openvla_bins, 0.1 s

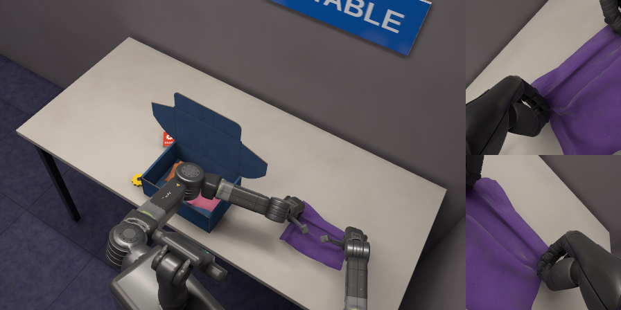R 395 324 1624, -4 57 82, 35 -76 55, 0, tips 13 44 122, 18 55 125, 4 54 123, -13 51 122, -28 53 109. L 221 237 1678, -2 58 82, -67 59 -44, 0, tips 15 -45 121, 19 -58 125, 4 -54 124, -13 -52 122, -28 -54 110. Base. Camera 2297, 4 -59 -81

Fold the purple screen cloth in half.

128 128 128 128 128 128 0 128 128 128 128 128 128 128 128 128 128 128 128 128 128 128 128 128 128 128 128 128 0 128 128 128 128 128 128 128 128 128 128 128 128 128 128 128 128 128 128
